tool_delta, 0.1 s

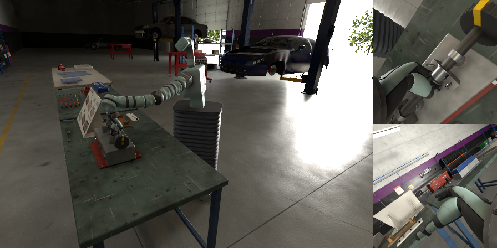R -246 517 2069, -40 6 -92, -92 -9 39, 81, tips 13 -10 103, 18 89 104, 3 90 105. L -419 531 1078, -47 86 -22, -71 -51 -49, 0, tips 12 -38 101, 18 -41 103, 3 -39 101. Base. Camera 666, 1 38 92, 100 -2 0

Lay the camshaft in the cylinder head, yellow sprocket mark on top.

R501500500500500500500 L500502497500500500500t507475486i498524485m502506496 B500500500
